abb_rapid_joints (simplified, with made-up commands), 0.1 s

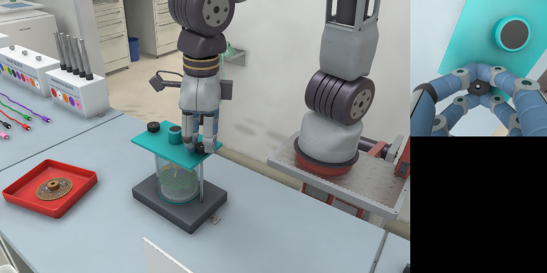R joints 16 5 117 -1 58 134, 703 -117 178, -1 -1 -100, -86 -51 1, 0, tips 20 -4 144, 18 2 144, -18 4 146, -18 -3 144. Torso joints 355. Base. Camera 1080 207 511, -65 -54 -53, -64 77 0
MoveAbsJ [15.9,5.3,116.6,-0.6,58.3,133.7], v10, fine, tool0;
g_MoveTo 0.0;
Set_thumb [19.5,-4.2,144.1];
Set_index [18.4,1.8,144.3];
Set_middle [-18.4,3.6,145.9];
Set_ring [-18.4,-3.0,144.1];
Set_torso [355.0];
Set_base [0.0,0.0,0.0];

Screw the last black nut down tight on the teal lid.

MoveAbsJ [15.8,5.3,116.5,-0.6,58.4,161.1], v10, fine, tool0;
Set_thumb [18.5,-3.3,142.7];
Set_index [18.4,-2.1,140.3];
Set_middle [-18.4,-3.5,139.9];
Set_ring [-18.4,1.6,140.6];
Set_base [0.0,0.1,0.0];
